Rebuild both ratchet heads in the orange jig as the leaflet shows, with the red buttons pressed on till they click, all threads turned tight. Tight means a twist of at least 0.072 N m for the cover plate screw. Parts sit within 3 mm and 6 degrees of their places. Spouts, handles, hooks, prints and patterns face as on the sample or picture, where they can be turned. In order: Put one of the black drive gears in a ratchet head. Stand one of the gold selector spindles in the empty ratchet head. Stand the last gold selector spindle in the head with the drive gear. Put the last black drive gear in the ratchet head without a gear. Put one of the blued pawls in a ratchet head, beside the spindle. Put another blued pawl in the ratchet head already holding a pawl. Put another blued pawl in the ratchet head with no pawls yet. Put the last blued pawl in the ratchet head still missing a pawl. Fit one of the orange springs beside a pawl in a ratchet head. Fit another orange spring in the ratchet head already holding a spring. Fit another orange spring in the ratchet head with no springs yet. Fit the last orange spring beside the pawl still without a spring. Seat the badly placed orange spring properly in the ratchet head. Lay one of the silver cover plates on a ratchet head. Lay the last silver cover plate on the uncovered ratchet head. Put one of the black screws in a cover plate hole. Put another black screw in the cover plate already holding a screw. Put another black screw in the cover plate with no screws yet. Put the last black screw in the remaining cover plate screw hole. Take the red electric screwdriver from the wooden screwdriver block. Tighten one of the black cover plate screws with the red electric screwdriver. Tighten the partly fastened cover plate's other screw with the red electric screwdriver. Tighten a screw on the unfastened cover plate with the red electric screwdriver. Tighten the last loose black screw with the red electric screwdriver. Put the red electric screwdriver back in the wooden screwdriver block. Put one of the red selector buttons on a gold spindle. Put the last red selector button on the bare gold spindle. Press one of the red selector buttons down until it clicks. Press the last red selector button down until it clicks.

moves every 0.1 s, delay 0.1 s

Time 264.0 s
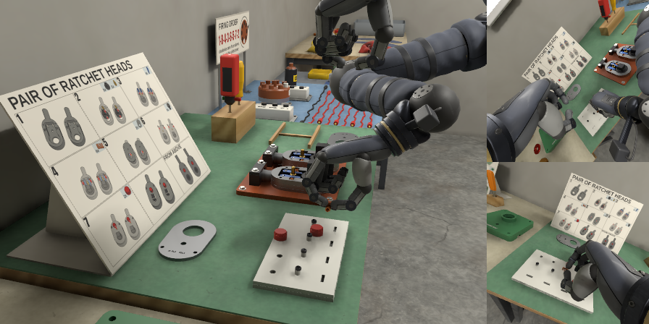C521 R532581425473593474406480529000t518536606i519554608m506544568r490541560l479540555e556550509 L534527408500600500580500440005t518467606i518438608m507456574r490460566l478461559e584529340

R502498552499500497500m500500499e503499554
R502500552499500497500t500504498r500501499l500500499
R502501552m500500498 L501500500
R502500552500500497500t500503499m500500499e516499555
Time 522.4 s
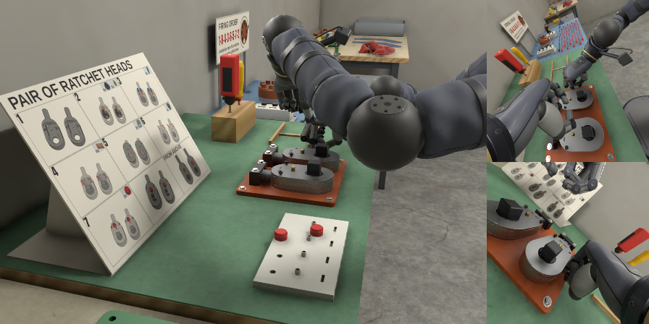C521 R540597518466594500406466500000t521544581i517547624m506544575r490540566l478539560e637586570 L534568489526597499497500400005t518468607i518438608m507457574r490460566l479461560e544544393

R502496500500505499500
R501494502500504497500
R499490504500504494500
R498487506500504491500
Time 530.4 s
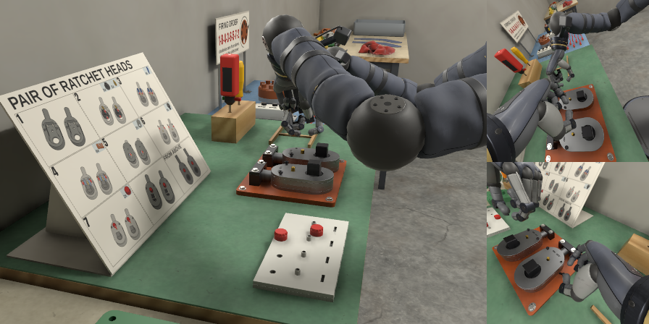C521 R536588522508587451401500483007t518530606i518561607m506544573r490540565l478539558e626578572 L534568489526597499497500400005t518468607i518438608m507457574r490460566l479461560e544543393

Rt500502499i500497499m500500499r500500499l501500500
Rt500501501i500501501m500500502r500500501l501500501
Rt500502500i500499500m500500501
Ri500502501
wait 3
R500502499
R500504498
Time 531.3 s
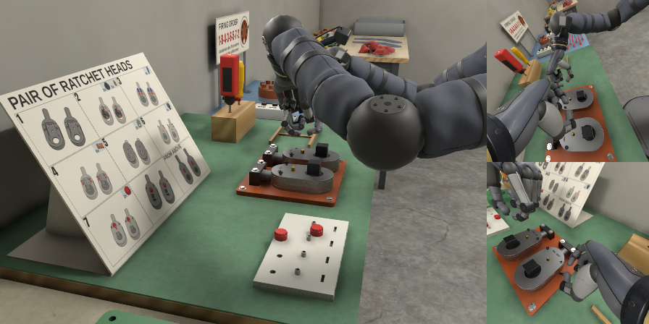C521 R536588522508587451401500483006t518532606i518562608m506543574r490540566l479539559e626578572 L534568489526597499497500400005t518468607i518438608m507457574r490460566l479461560e544543393

R499508497
R498512496
R497514496
R498513497
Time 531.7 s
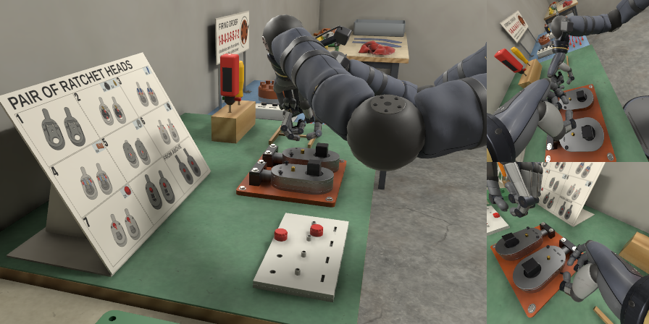C521 R535593521509587451402500483006t518532606i518562608m506543574r490540566l479539559e626580571 L534568489526597499497500400005t518468607i518438608m507457574r490460566l479461560e544543393

R499509498
R499506499
R499507499
R500509498
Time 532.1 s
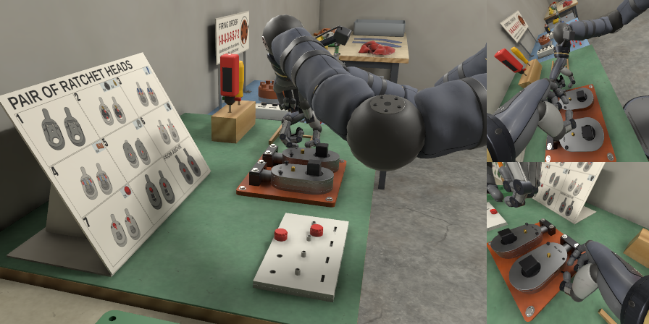C521 R535596520508587451401500483006t518532606i518562608m506543574r490540566l479539559e627581570 L534568489526597499497500400005t518468607i518438608m507457574r490460566l479461560e544543393

R500508498
R500505499
hold
hold
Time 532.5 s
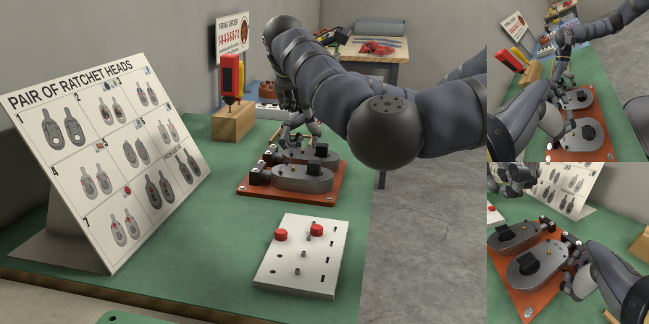C521 R534599519508587451401500483006t518532606i518562608m506543574r490540566l479539559e627582569 L534568489526597499497500400005t518468607i518438608m507457574r490460566l479461560e544543393

hold
R500501500
R500503499
R499504499
R499503499
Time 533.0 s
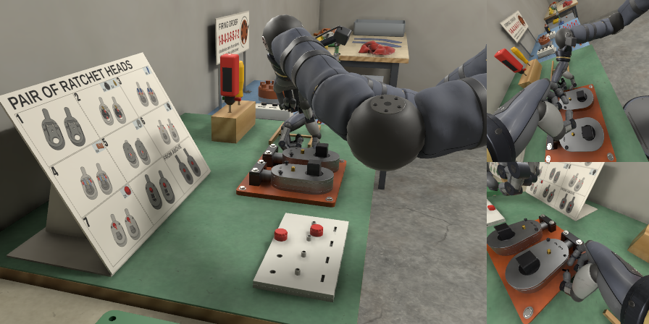C521 R534601519508587451401500483006t518532606i518562608m506543574r490540566l479539559e627583569 L534568489526597499497500400005t518468607i518438608m507457574r490460566l479461560e544543393

R500502500
hold
hold
Rt500504501i500496500
Ri500495500
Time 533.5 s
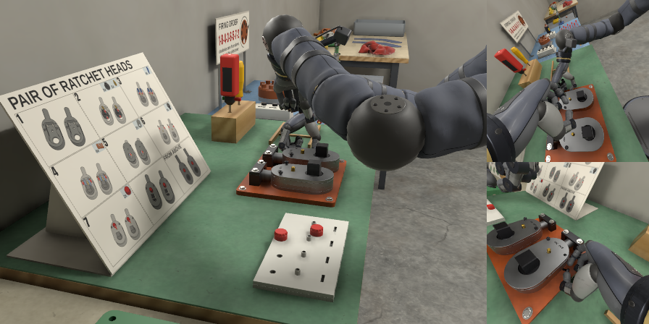C521 R534601519508587451401500483006t518532606i518562608m506543574r490540566l479539559e628583569 L534568489526597499497500400005t518468607i518438608m507457574r490460566l479461560e544543393

Ri500495500
Rt500502500i501495500
Ri501495500
Rt499498500i500497500
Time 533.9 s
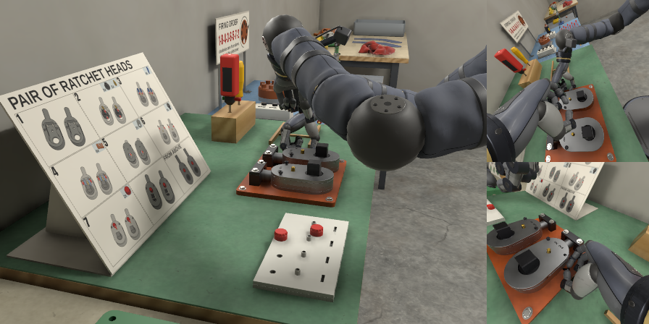C521 R534601519508587451401500483000t518536607i519557608m506543574r490540566l479539559e628583569 L534568489526597499497500400005t518468607i518438608m507457574r490460566l479461560e544543393

Rt500499498i500498498
Rt500502497i500498497m500500497r500500497l500500498
hold
Rt501504499i501497499m500500497r500500497l501500497
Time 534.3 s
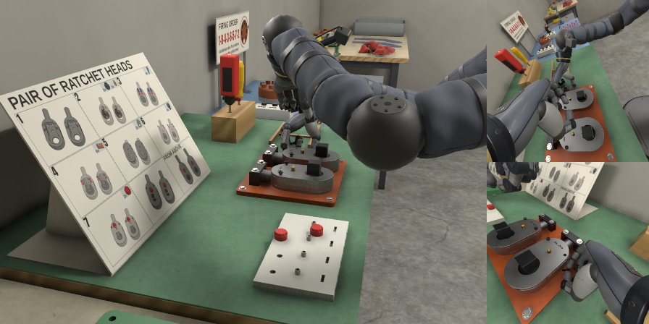C521 R534601519508587451401500483000t517535605i519555607m506543572r490540564l479539558e628583569 L534568489526597499497500400005t518468607i518438608m507457574r490460566l479461560e544543393

Ri500497500m500500497r500500497
Rt500502500i500498500m500500497r500500497l500500498
Rm500500497r500501498l500501498
hold
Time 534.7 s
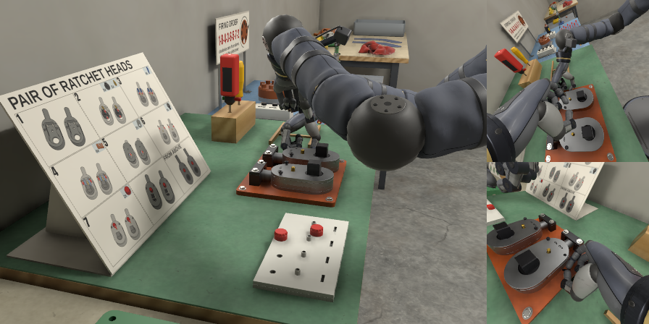C521 R534601519508587451401500483000t518536606i519555608m506543569r490540561l479539556e628583569 L534568489526597499497500400005t518468607i518438608m507457574r490460566l479461560e544543393

R500500500
R500499501
R500497501
R500496502
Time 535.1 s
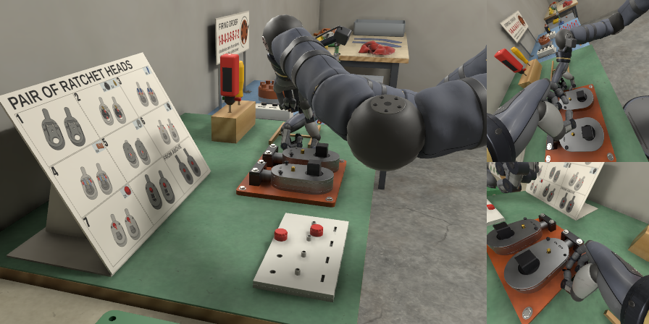C521 R534601519508587451401500483000t518536606i519555608m506543567r490541560l479540555e627583569 L534568489526597499497500400005t518468607i518438608m507457574r490460566l479461560e544543393

R500496502
R500494502
R500492502
R500489502
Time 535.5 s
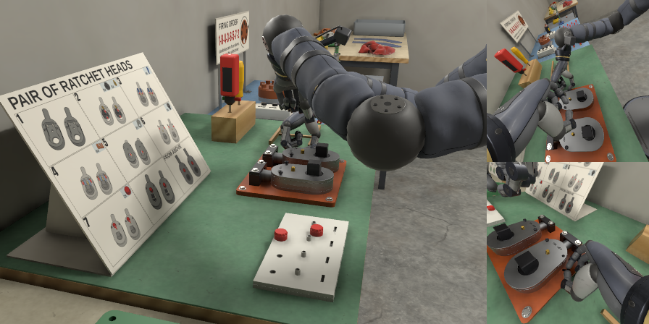C521 R534598520508587451401500483000t518536606i519555608m506543567r490541560l479540555e627582570 L534568489526597499497500400005t518468607i518438608m507457574r490460566l479461560e544543393

R500487503
R500487503
R500489502
R500493501
